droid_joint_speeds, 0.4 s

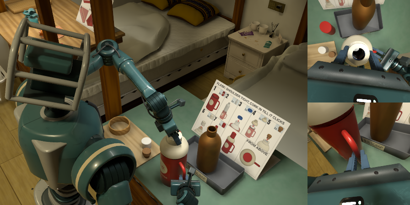R joints -16 38 -7 116 70 -41 -44, 405 -185 109, 58 64 -50, 75 -67 0, 12. L joints 104 3 -105 99 -100 67 78, 432 -94 265, 34 -15 -93, -37 -93 1, 59. Torso joints 489. Base. Camera -194 -727 1156, 49 60 -63, 77 -63 0

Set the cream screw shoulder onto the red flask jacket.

[0.00, 0.00, 0.00, 0.00, 0.00, 0.00, 0.00, 1.00, 0.00, 0.01, 0.00, 0.01, 0.00, 0.00, 0.00, 0.35, 0.000, 0.000, 0.000, 0.000]
